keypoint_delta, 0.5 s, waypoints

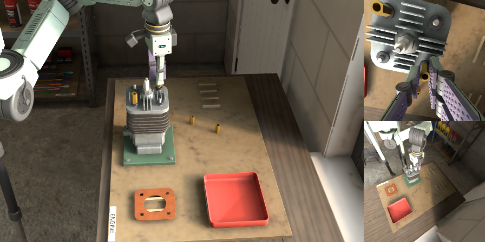R -51 767 1107, 0 100 -1, -29 1 96, 12. Base. Camera 1005, 1 64 77, 100 -2 0

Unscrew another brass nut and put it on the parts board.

R502499500508500529487499475 B500500500
